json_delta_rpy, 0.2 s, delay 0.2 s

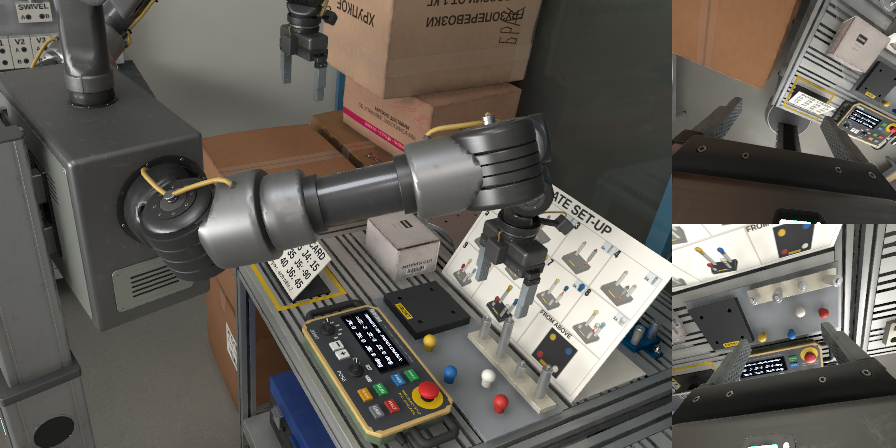R 576 -391 189, -1 0 -100, -21 -98 0, 99. L 552 189 376, 0 0 -100, 0 -100 0, 110. Base. Camera -219 -889 862, 54 65 -53, 79 -61 6

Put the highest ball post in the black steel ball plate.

{"right": {"position": {"x": 13.1, "y": -3.0, "z": -13.1}, "grip": 0.32}}
